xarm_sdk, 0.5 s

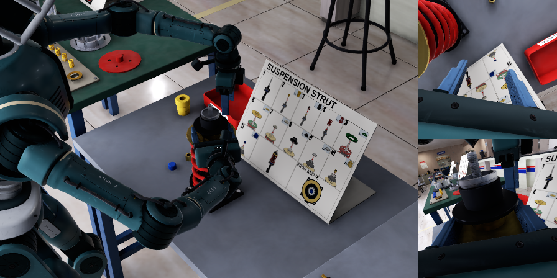R 502 0 970, 13 99 1, 99 -13 0, 80. L 588 121 953, -1 1 -100, 49 87 0, 64. Base. Camera 147 -1304 2022, 20 75 -63, 96 -29 -4
right.set_servo_cartesian([501.7, 0.3, 970.1, 37.6, -89.6, -135.2])
right.set_gripper_position(618)
left.set_servo_cartesian([587.7, 120.9, 952.6, 180.0, -1.0, 151.0])
left.set_gripper_position(495)
base.move(0.0, 0.0, 0.0)

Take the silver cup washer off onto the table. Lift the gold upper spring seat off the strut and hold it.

right.set_servo_cartesian([501.5, 0.3, 970.1, 36.4, -89.6, -134.0])
left.set_servo_cartesian([592.5, 68.7, 1053.5, 180.1, -1.0, 130.0])
